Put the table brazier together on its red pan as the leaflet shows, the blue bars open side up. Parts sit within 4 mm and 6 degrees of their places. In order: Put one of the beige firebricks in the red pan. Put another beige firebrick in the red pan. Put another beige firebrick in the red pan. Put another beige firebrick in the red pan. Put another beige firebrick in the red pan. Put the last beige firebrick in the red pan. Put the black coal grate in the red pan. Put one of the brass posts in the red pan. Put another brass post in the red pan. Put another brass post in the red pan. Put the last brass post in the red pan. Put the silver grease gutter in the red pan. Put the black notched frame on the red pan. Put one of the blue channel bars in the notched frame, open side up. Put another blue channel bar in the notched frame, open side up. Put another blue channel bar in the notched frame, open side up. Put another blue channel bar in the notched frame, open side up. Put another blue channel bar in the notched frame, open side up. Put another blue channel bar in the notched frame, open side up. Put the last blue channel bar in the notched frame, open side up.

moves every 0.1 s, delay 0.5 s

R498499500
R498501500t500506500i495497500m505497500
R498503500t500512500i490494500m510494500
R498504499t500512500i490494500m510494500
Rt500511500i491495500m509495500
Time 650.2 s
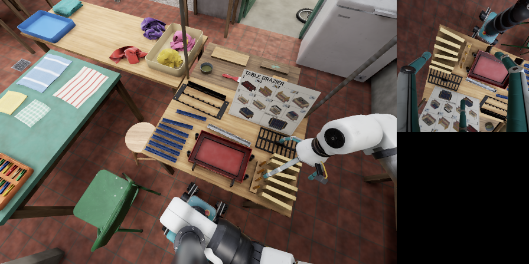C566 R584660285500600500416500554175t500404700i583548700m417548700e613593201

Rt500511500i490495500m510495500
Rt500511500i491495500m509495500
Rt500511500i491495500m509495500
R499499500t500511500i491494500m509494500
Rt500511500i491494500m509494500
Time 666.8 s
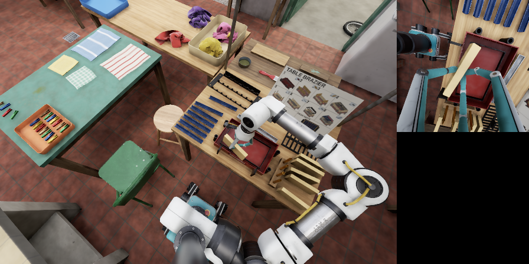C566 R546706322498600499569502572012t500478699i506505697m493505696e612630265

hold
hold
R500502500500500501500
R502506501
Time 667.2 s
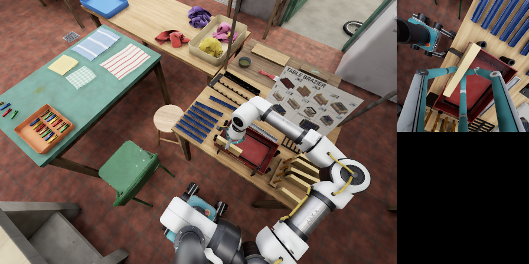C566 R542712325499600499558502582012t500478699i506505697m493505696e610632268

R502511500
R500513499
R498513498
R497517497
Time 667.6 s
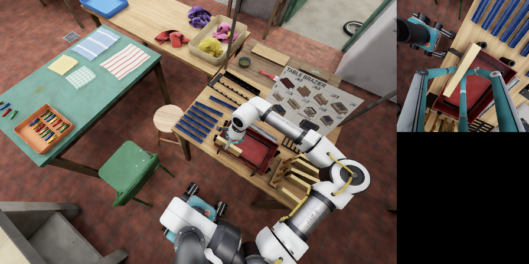C566 R542712325498600499557502582012t500478699i506505697m493505696e610632268

R498522498
R498526498t500523493i484488492m516488492
R498525497499500500500
hold
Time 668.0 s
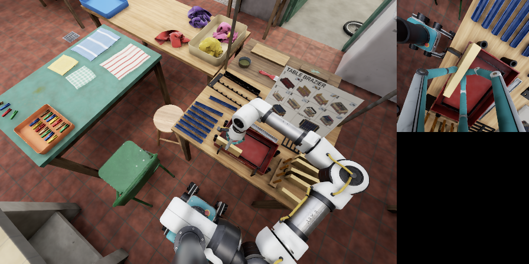C566 R543715325497600499557502582012t500479698i506505696m493505696e611634268

hold
hold
hold
R496503495
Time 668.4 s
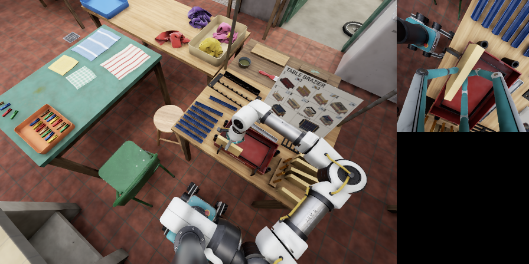C566 R543719326497600499557502582014t500485695i504512696m496512695e611637269

R496497495
R497489496
R498483498
R499477499
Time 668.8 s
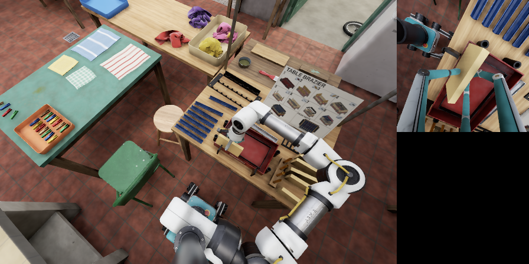C566 R543720326497600499558502582016t500488694i504515696m496515696e611637269

R500474501t500521493i486485492m514485492e499485496
R500479501e499488497
R499487500
hold
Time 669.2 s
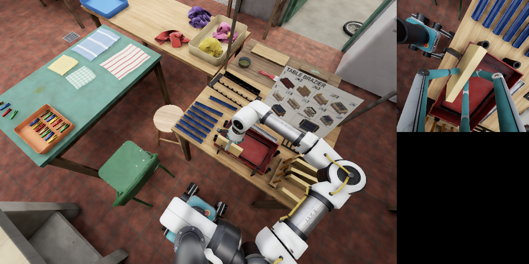C566 R542718325497600498557503582013t500483697i504510696m495510696e611636268

hold
hold
hold
R497497496503500497500
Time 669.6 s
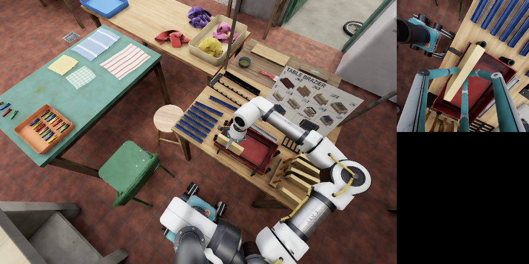C566 R543711325497600499557503582013t500482698i504510696m495510696e611632267

R495496493505500494500
R494498491507500492500
R493501492506500493500
R495506494504500495500i487486493m514486493
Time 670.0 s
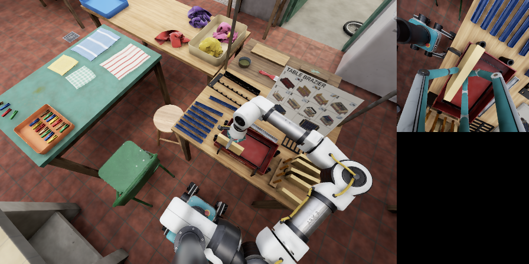C566 R543711325497600499557503582013t500482698i504510696m495510696e611632267

R496509496
R496511496
R496511496
R496511496
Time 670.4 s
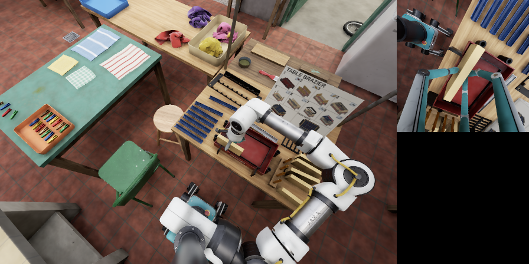C566 R542711323505600506557493582013t500482698i504510696m495510696e610629267

R498511498
R499513500
R500513501
R500511501
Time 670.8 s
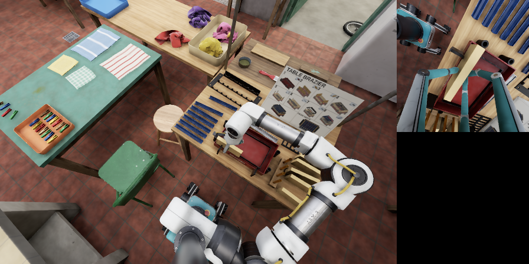C566 R541715322506600507557491582013t500482698i504510696m495510696e609629268

hold
Rt500519495i486483492m515483492
R499509499
hold
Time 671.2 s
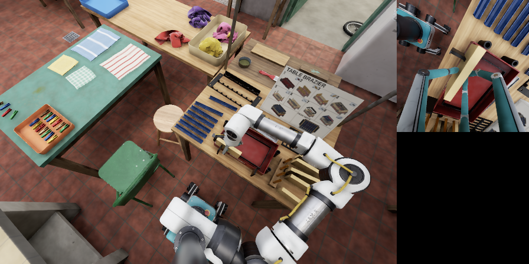C566 R541718323506600507557491581013t500483697i503510696m495510696e609631269

hold
R499503499
R499496499
R499489499
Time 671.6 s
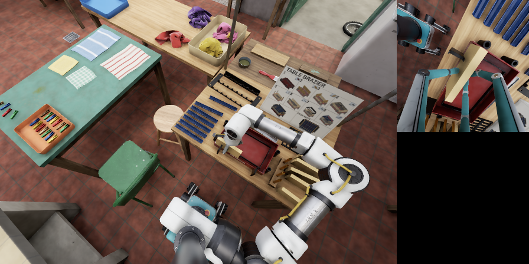C566 R542718324506600507557491581014t500484697i503512696m495511696e609632269

R500482500
R500475501i486486492m514487492
R500472501t500523492i486488493m513488493e500486494
R499478500e501490495
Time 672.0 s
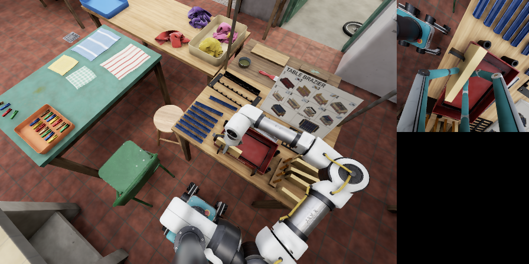C566 R541718323506600507557491582013t500483698i503511696m495511696e609631269

Re500494497
hold
hold
hold
